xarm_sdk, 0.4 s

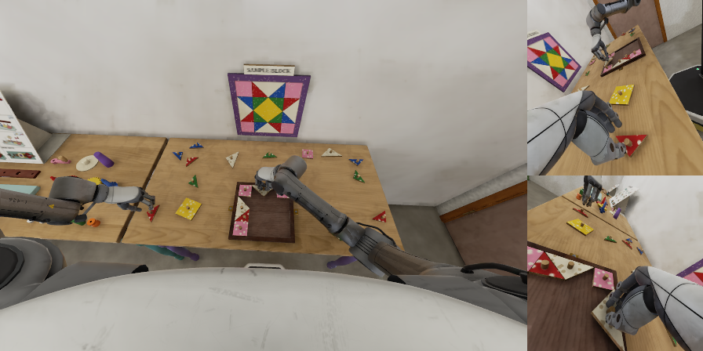R 518 16 844, 0 0 -100, 45 89 0, 3, tips 17 38 134, 26 61 136, 7 55 135, -11 45 64. L 391 514 865, 0 0 -100, -41 91 0, 27, tips 15 -29 134, 26 -72 135, 7 -72 135, -11 -44 71. Base. Head 2 57. Camera 124 6 1558, 54 2 -84, 4 -100 0
right.set_servo_cartesian([518.4, 16.0, 843.6, -179.9, -0.2, 153.1])
right.set_gripper_position(29)
right.move_thumb(16.6, 38.5, 134.0)
right.move_index(26.5, 61.0, 136.0)
right.move_middle(6.6, 55.3, 135.3)
right.move_ring(-11.2, 44.9, 64.4)
left.set_servo_cartesian([390.8, 513.7, 865.3, 180.0, -0.2, -155.6])
left.set_gripper_position(220)
left.move_thumb(15.0, -28.9, 134.3)
left.move_index(26.0, -71.9, 135.0)
left.move_middle(6.6, -72.0, 135.2)
left.move_ring(-10.5, -43.7, 71.1)
base.move(0.0, 0.0, 0.0)
head.move(2.1, 57.1)

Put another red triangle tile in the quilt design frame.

right.set_servo_cartesian([519.9, 13.4, 837.7, -181.3, -0.2, 151.0])
right.set_gripper_position(0)
right.move_thumb(15.6, 42.8, 133.0)
right.move_index(25.6, 57.4, 134.9)
right.move_middle(6.5, 54.6, 134.9)
right.move_ring(-11.2, 45.0, 64.3)
left.set_servo_cartesian([390.3, 513.3, 845.0, 180.2, 0.2, -155.6])
left.set_gripper_position(168)
left.move_thumb(16.0, -33.9, 134.3)
left.move_index(26.0, -68.9, 134.9)
left.move_middle(6.6, -68.0, 135.2)
left.move_ring(-10.5, -43.7, 71.2)
head.move(2.0, 57.0)
